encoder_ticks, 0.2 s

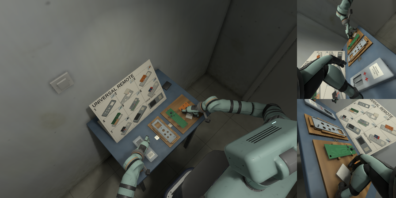R joints 8 49 -26 116 53 -65 32, 401 -238 10, 0 0 -100, 89 46 0, 31, tips 12 9 91, 13 70 92, 5 37 62. L joints 31 52 -45 117 66 -49 -5, 433 111 81, 29 -10 -95, -31 93 -19, 81, tips 13 10 103, 18 -89 104, 3 -89 105. Torso joints 271. Base. Camera 165 281 1126, 38 -32 -86, -68 -73 -3
2141,2610,1747,3372,2654,1314,2413,31,12,9,91,13,70,92,5,37,62,2403,2641,1536,3376,2802,1489,1996,81,13,10,103,18,-89,104,3,-89,105,271,0,0,2048

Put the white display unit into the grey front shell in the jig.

2139,2603,1742,3357,2643,1328,2402,31,12,9,91,12,70,92,5,37,62,2404,2640,1535,3374,2803,1489,1996,81,13,10,103,18,-89,104,3,-89,105,271,0,0,2048
